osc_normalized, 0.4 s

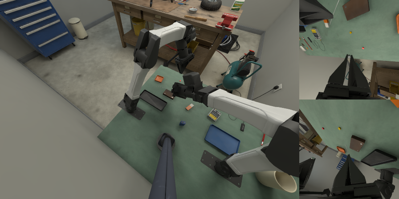R 305 84 85, 31 62 -72, -82 -21 -53, 0. L 419 138 139, 2 -49 -87, 52 75 -40, 9. Camera -105 37 628, 41 28 -87, 56 -83 0

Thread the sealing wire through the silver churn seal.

[-0.004, 0.010, 0.111, 0.206, -0.469, 0.260, 1.00, -0.067, -0.175, 0.016, -0.003, 0.042, 0.007, 0.89]
